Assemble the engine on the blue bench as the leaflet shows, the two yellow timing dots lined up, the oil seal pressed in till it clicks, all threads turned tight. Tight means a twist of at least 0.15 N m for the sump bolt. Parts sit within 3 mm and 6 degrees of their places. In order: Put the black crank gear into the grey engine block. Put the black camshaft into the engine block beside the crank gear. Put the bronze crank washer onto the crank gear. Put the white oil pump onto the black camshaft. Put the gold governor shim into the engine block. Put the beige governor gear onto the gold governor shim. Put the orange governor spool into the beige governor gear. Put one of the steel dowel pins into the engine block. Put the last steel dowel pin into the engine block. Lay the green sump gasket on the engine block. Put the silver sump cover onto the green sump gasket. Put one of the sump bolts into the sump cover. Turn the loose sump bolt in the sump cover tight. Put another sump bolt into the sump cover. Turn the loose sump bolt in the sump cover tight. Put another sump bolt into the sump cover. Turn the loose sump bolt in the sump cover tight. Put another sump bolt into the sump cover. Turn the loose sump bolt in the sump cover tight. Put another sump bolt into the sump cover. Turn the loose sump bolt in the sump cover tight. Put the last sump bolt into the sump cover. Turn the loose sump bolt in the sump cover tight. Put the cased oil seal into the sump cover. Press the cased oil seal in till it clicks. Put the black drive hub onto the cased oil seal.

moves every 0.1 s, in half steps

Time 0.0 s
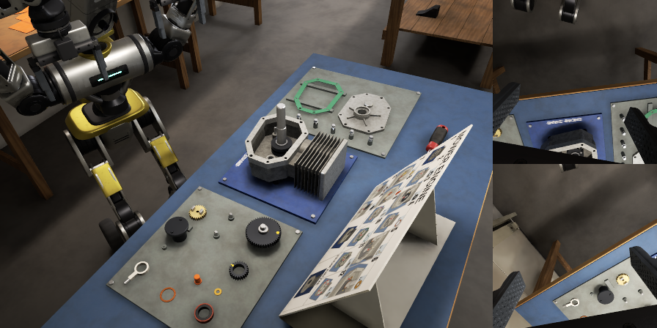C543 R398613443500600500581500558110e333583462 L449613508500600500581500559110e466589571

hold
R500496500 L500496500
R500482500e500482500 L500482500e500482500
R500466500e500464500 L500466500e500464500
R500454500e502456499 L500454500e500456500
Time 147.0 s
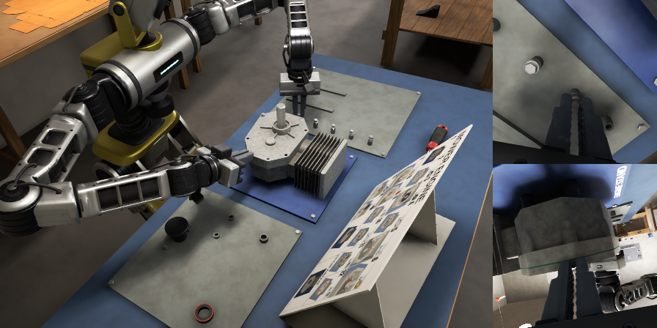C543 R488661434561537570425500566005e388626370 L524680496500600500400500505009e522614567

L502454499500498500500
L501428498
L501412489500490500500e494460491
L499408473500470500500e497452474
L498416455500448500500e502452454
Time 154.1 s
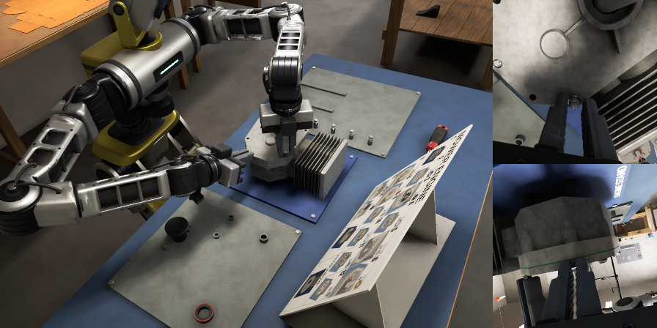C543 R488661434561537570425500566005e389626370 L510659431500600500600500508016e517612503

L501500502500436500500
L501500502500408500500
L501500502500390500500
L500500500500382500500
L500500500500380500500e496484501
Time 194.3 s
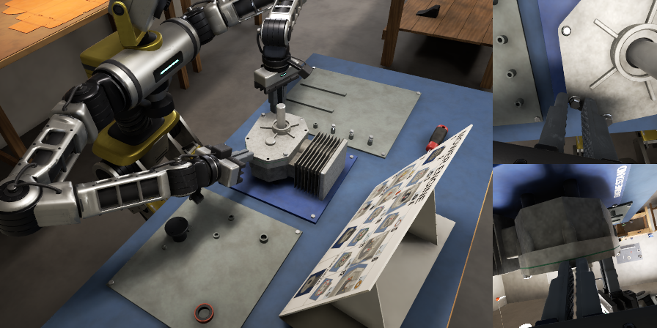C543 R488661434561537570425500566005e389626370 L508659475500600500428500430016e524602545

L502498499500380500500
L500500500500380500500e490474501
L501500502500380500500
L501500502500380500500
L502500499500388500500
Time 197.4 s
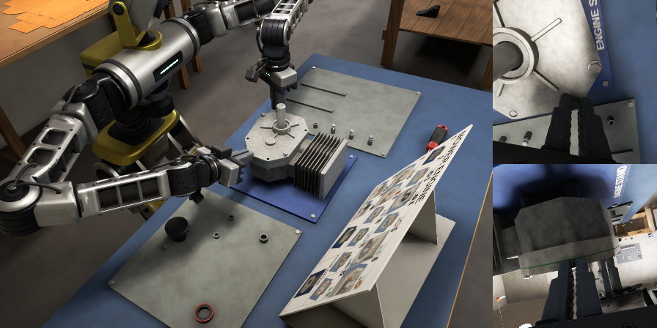C543 R488661434561537570425500566005e389626370 L508659475500600500459500591009e526609544

L502502501502618499500
L502502501502618499500
L502502501500620500500e502512499
L502502501500620500500
L502502501502620499500
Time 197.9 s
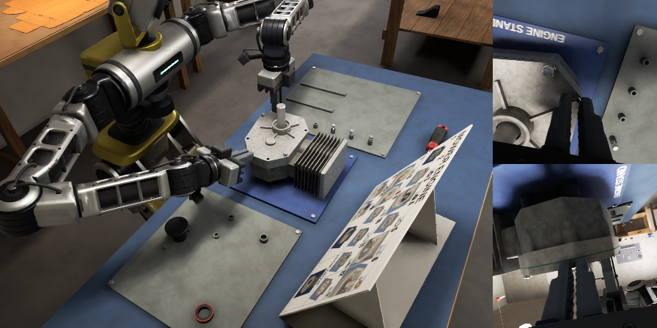C543 R488661434561537570425500566005e389626370 L508659475500600500564500577009e527613544

L502502501502620499500
L502502501500620500500e501510498
L502502501500612500500
L502502501500570500500
L502502499502526499500
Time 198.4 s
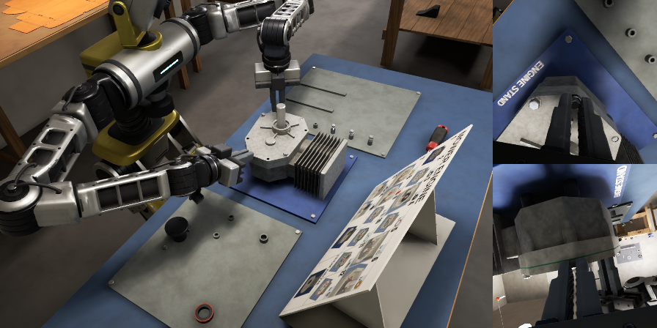C543 R488661434561537570425500566005e389626370 L508659475500600500600500500009e528616544

hold
hold
L501502502498498501510
L501502502498498501507
L502500499
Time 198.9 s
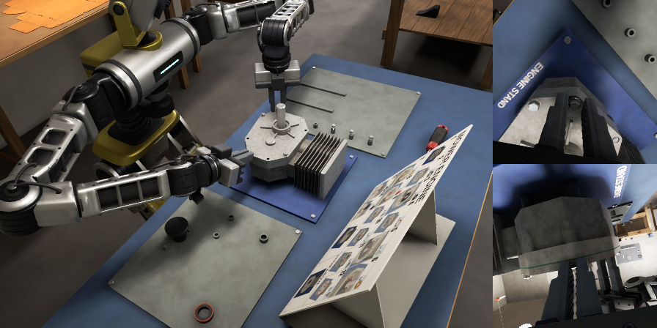C543 R488661434561537570425500566005e388626370 L508659475500600500600500500016e528616544

hold
L500500500500496500500
L500500500500468500500
L500500500500436500500
L500500500500408500500
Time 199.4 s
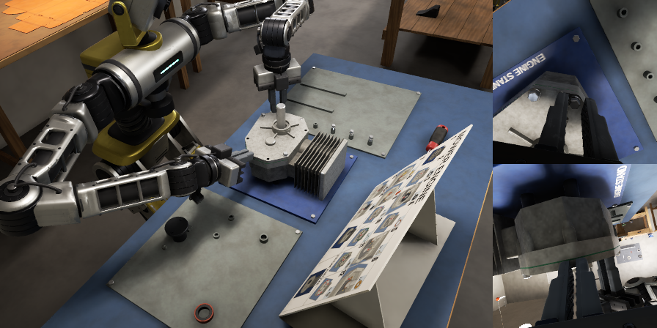C543 R488661434561537570425500566005e389626370 L508659475500600500595500532016e528616543

L501500502500390500500e497482503
L501500502500382500500
L500500500500380500500
L500500500498380501500
L502500499498380501500e495480505
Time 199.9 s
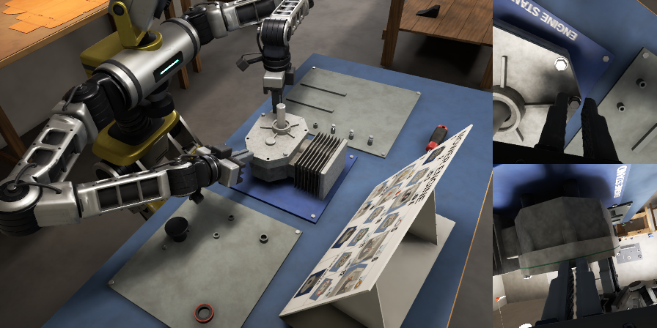C543 R488661434561537570425500566005e389626370 L508659475500600500514500599016e527612544

L502500501500380500500
L500500500500380500500
L500502500500380500500
L501500502500380500500
L500500500499380498500e495478505
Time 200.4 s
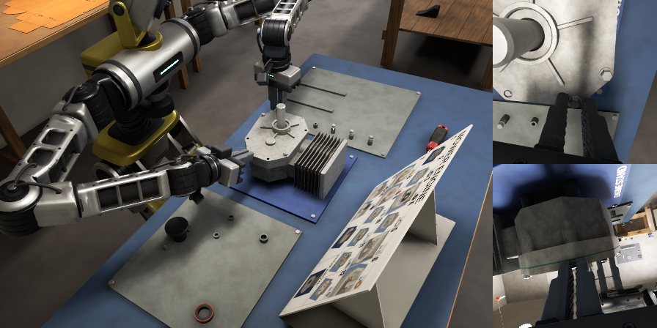C543 R488661434561537570425500566005e388626370 L508659475500600500416500555016e526608545

L500500500499380498500
L500500500498380501500
L502500501498380501500
L501500502500380500500
L500500500500380500500e492476500
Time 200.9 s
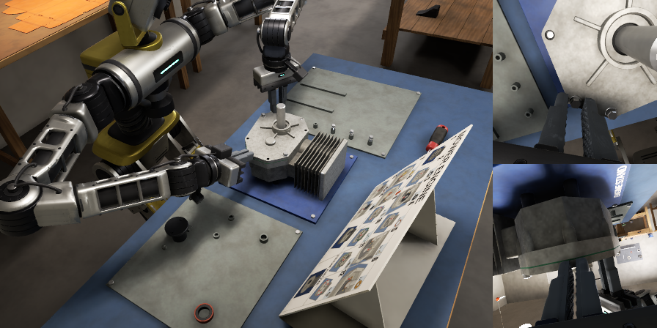C543 R488661434561537570425500566005e389626370 L508659475500600500414500448016e525603545

L500500500500380500500
L502500499500380500500
L501500502500380500500
L501500502499380498500e490476501
L500500500499380498500
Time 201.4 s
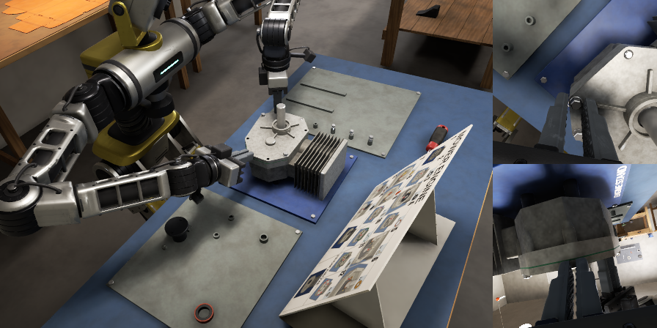C543 R488661434561537570425500566005e388626370 L508659475501600500510500400016e522597545

L500500500498388501500
L502500499498430501500
L502500501500474500500
hold
hold
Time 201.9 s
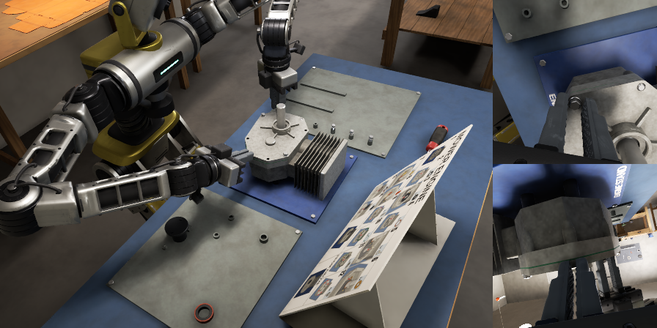C543 R488661434561537570425500566005e388626370 L508659475501600500551500414016e521595545

L500500500500502500484
hold
hold
hold
L500502500500506500500
L500502500500532500500
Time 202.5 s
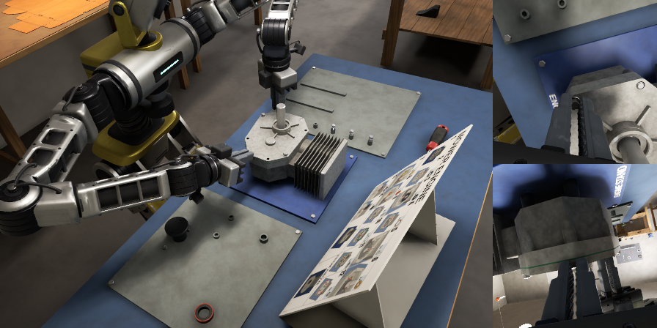C543 R488661434561537570425500566005e388626370 L508659475501600500546500411009e521595545

L500502500501564502500
L498502501501592502500e506512500
L499502502500610500500
L499502502500618500500
L499502502502620499500
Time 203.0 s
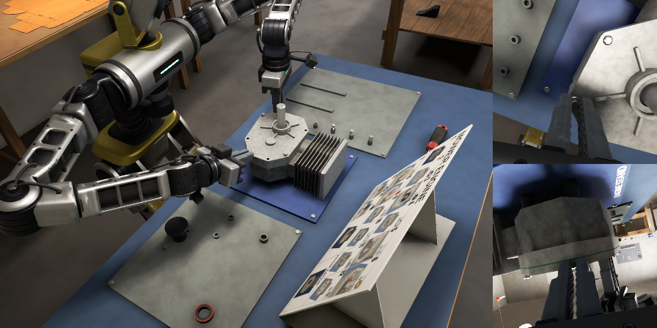C543 R488661434561537570425500566005e389626370 L508659475501600499456500410009e523599545

L499502502502620501500
L499502502502620501500e506516498
L499502504501622502500
L501502504500622500500
L501502504502620499500
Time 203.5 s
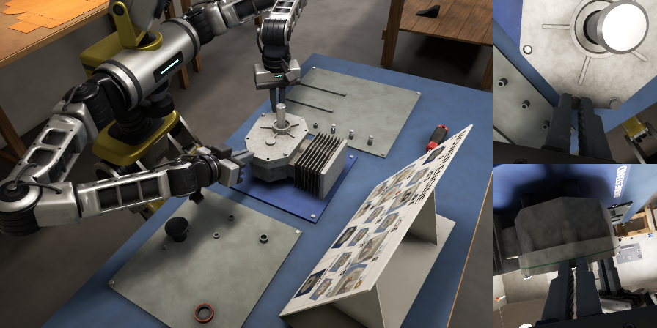C543 R488661434561537570425500566005e389626370 L508659474500600499400500502009e525604545

L501502504502620499500e503514497
L501502504502620499500
L501502504502620499500
L503502503502620499500
L503502503502620499500e503512497
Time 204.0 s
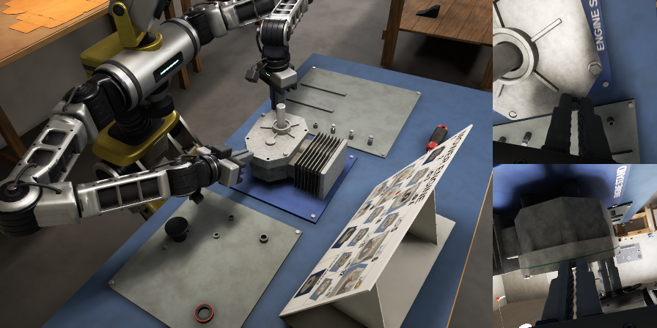C543 R488661434561537570425500566005e388626370 L508659475500600499458501591009e526609545

L503502503502620499500
L503502503502620499500
L502502501502620499500
L502502501502620499500e502508499
L502502501502620499500
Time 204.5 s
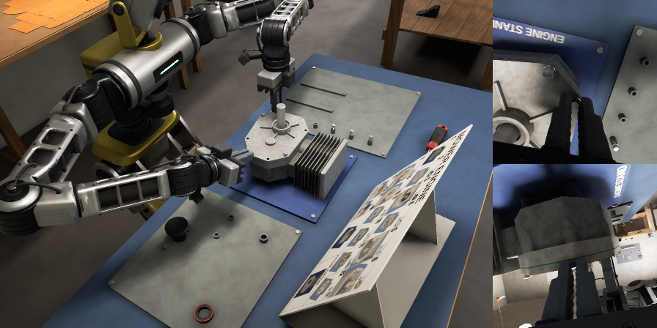C543 R488661434561537569425500566005e389626370 L508659475500600500564500577009e527613544

L502502501502618499500
L502502501500620500500
L502502499500612500500
L502502499500570500500
L502502499500526500500
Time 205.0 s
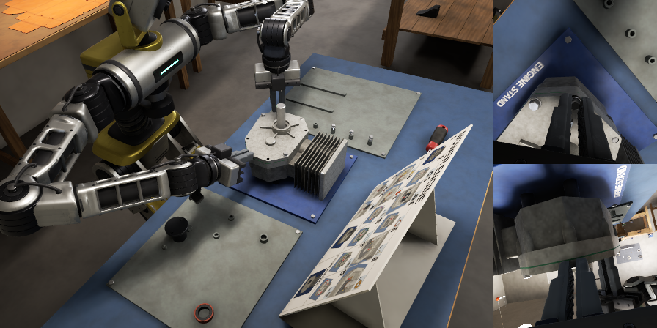C543 R488661434561537569425500566005e388626370 L508659475500600500600500500009e528617543

hold
hold
L502502499500498500510
L502502499500498500507
hold
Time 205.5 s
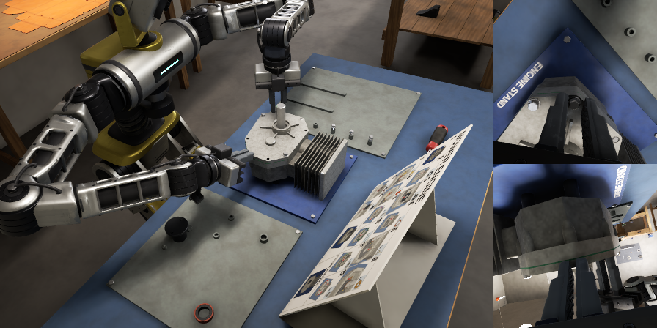C543 R488661434561537570425500566005e388626370 L508659475500600500600500500016e528617543

hold
L500500500500496500500
L500500500500468500500
L501500502500436500500e498488501
L501500502500408500500
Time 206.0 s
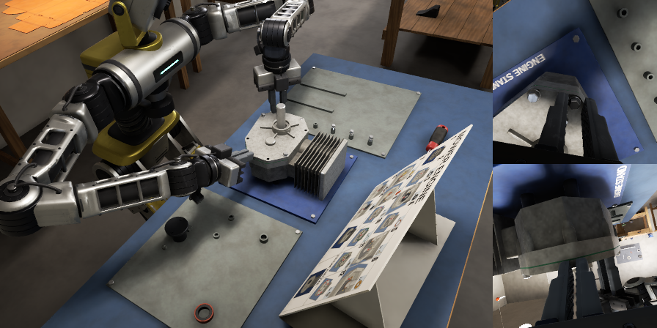C543 R488661434561537570425500566005e389626370 L508659475500600500595499533016e528616543

L500500500500390500500
L500500500498382501500e497484503
L500500500498380499500
L501500502500380500500
L501500502500380500500
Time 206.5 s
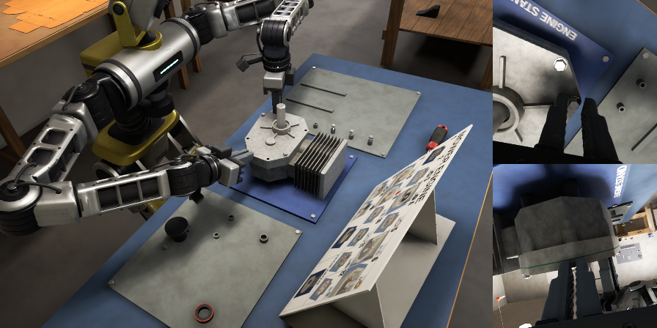C543 R488661434561537570425500566005e389626370 L508659475500600500513500599016e527612544

L502500499500380500500e497484503
L500500500498380501500
L500500500498380501500
L501500502500380500500e495480503
L502500499500380500500
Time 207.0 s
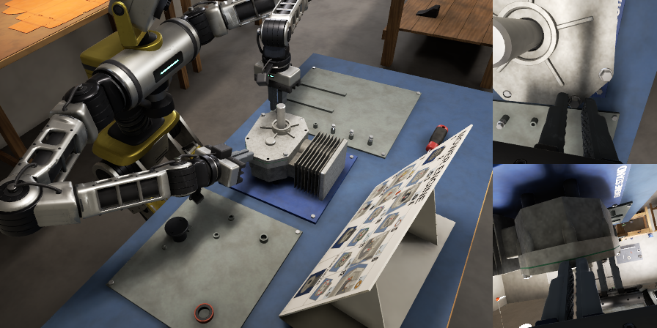C543 R488661434561537570425500566005e388626370 L508659475500600500416500555016e526608545

L500500500500380500500
L500500500500380500500
L501500502499380498500e494478502
L502500501499380498500
L500500500498380501500
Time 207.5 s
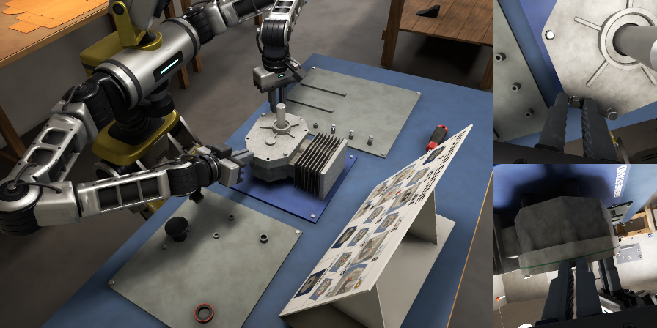C543 R488661434561537570425500566005e389625370 L508659475501600500414501448016e525603545

L500502500498380501500e492480502
L500500500500380500500
L501500502500380500500
L502500501500380500500
L502500501500380500500e490476501
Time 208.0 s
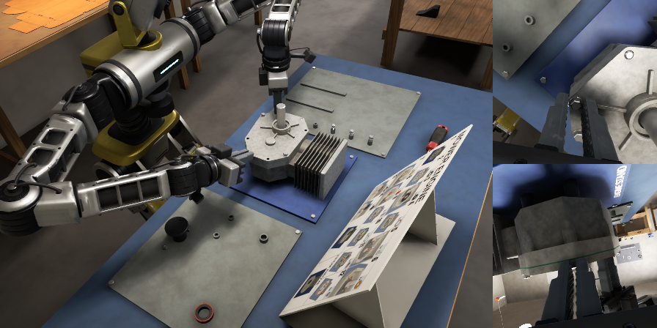C543 R488661434561537570425500566005e389626370 L508659475500600500510500400016e523598545

L500500500500388500500
L500500500500430500500
hold
L500500500500496500500
hold
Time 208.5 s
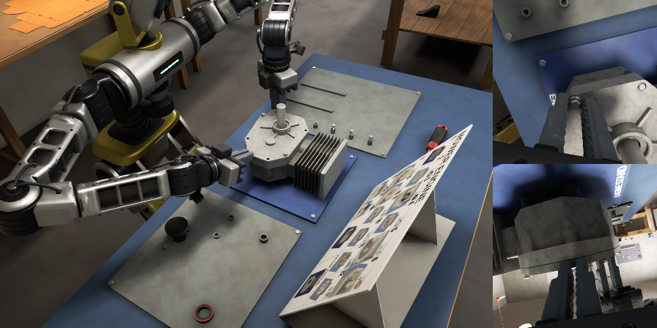C543 R488661434561537570425500566005e389626370 L508659475500600500551500414016e521595545

hold
L501500502500502500484
hold
L501500502500500500500
hold
L501500502500504500500
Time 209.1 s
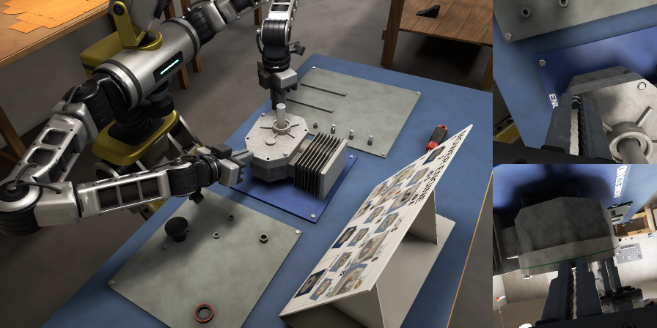C543 R488661434561537570425500566005e389626370 L508659475500600500550500413009e521595545

L501500502500532500500
L501500502500564500500
L501500502500592500500
L501500502500612500500
L501500502500620500500e506516500
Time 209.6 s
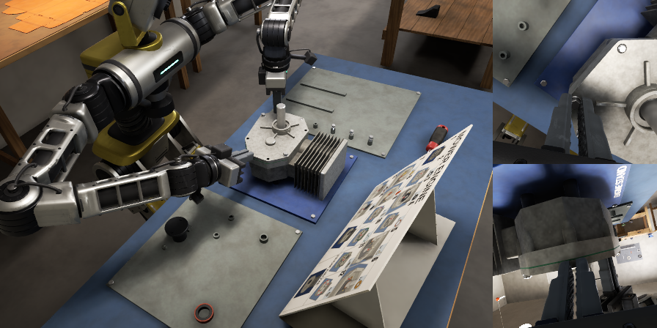C543 R488661434561537570425500566005e389626370 L508659475500600500476500403009e523599545

L501500502502620499500
L501500502502620499500
L501500502501620502500
L501500502501620502500
L501500502500620500500e504514499
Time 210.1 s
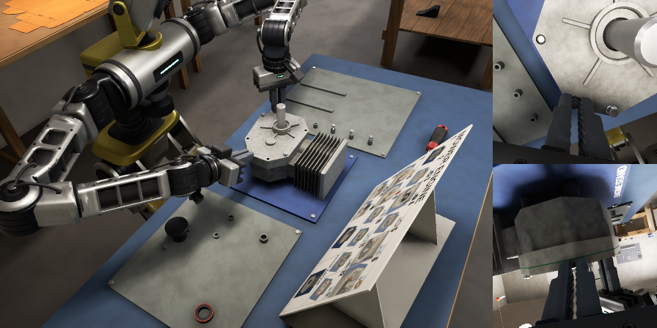C543 R488661434561537570425500566005e389626370 L508659475500600500402500480009e525604545

L501500502500620500500
L501500502502620499500
L501500502502620499500
L501500502500620500500e502510499
L501500502501620502500
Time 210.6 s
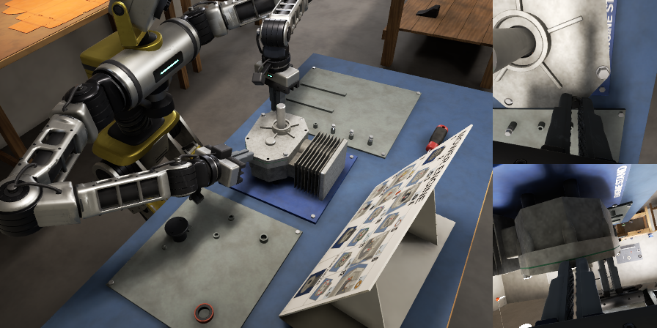C543 R488661434561537570425500566005e389626370 L508659475501600500439501580009e526608545

L501502502502620499500
L501502502502620499500
L501502502502620499500
L501502502502620501500e502508501
L501502502502620501500
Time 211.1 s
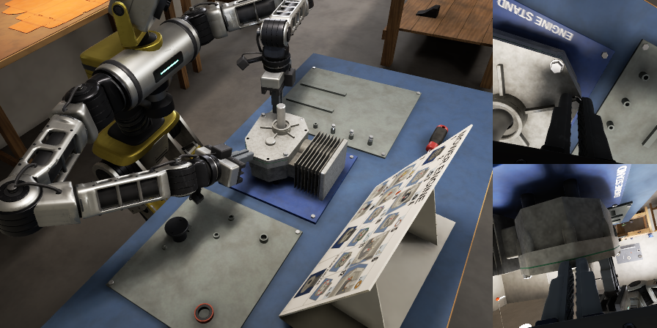C543 R488661434561537570425500566005e388626370 L508659475500600500546500589009e527612544

L501502502502618499500
L501502502500620500500
L501502502502620499500
L501502502502612499500e501506498
L501502502501570502500
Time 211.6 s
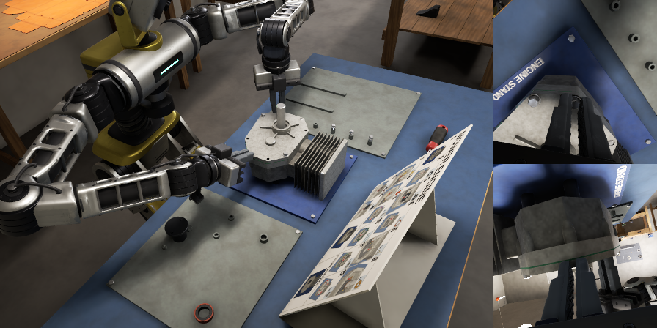C543 R488661434561537570425500566005e389626370 L508659475501600500600499505009e528616543

L501502502501526502500
hold
hold
L501502502500498500510
L501502502500498500507
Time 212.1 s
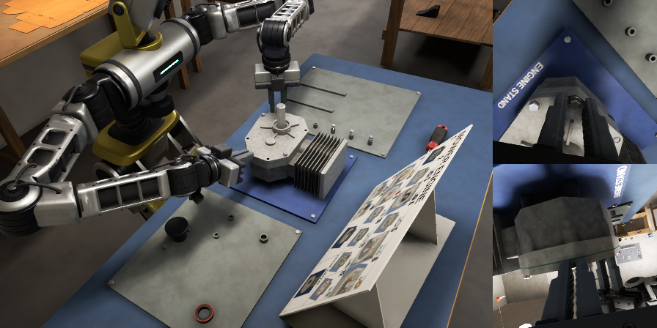C543 R488661434561537570425500566005e389626370 L508660475500600500600500500017e528616544

hold
hold
L502498499500494500500
L502498499500468500500
L500500500500436500500
L500502500500408500500
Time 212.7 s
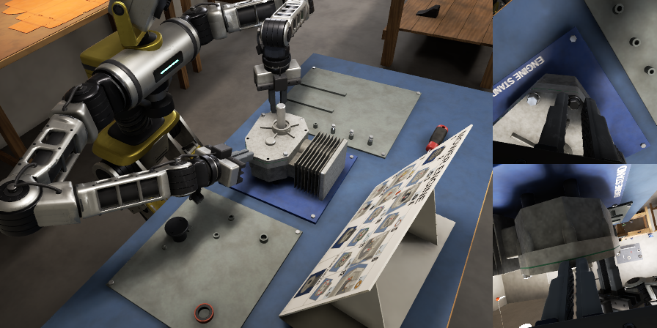C543 R488661434561537570425500566005e389626370 L508660475500600500597500524016e528615544

L500500500500390500500
L500500500500382500500e497482505
L501500502500380500500
L502500501498380501500
L502500499498380501500
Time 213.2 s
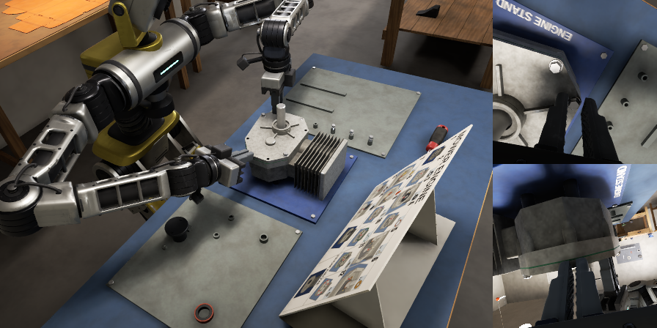C543 R488661434561537570425500566005e388626370 L508660475500600500524500597016e527612544

L500500500500380500500
L500500500500380500500e496482501
L500500500500380500500
L501500502500380500500
L500500500498380499500
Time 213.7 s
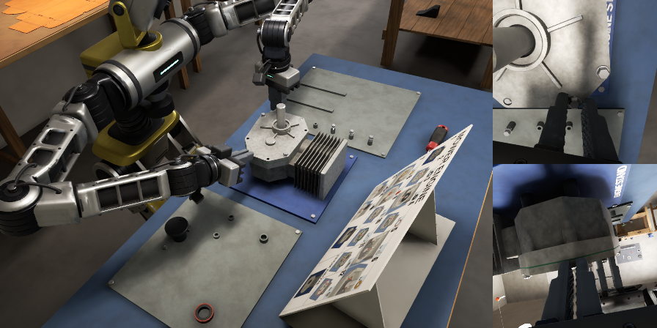C543 R488661434561537570425500566005e388626370 L508660475500600500423500564016e526608544

L501500502499380498500e495480503
L502500501500380500500
L500500500498380501500
L500500500498380501500e494480502
L500500500500380500500
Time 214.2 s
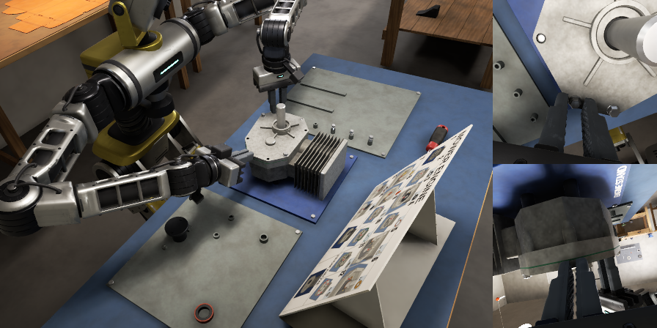C543 R488661434561537570425500566005e389626370 L508660475500600500409500458016e525603545

L502500499500380500500
L500502500500380500500
L501500502500380500500e490476503
L501500502500380500500
L501500502500380500500
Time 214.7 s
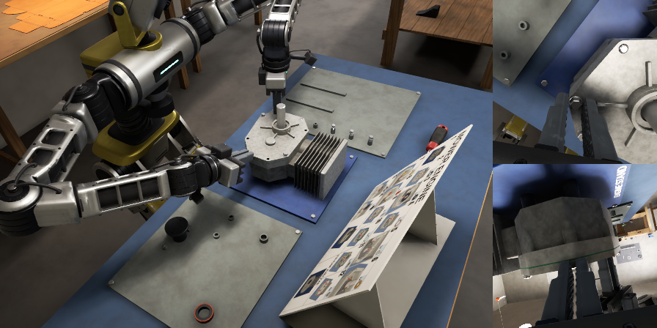C543 R488661434561537570425500566005e389626370 L508660475500600500499500400016e523598545

L502500499500388500500
L500500500500430500500
L500500500
L501500502500496500500
hold
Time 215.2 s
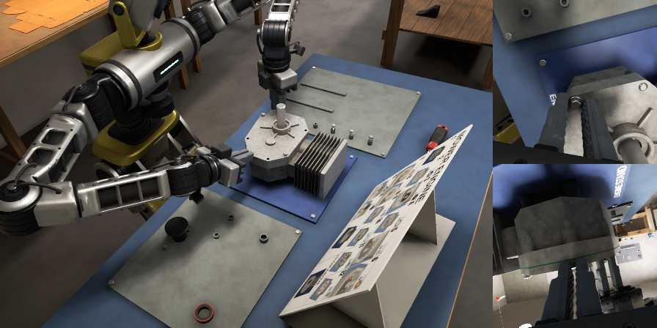C543 R488661434561537570425500566005e389626370 L508660475500600500550500414016e522596545

hold
L502500499500502500484
hold
hold
hold
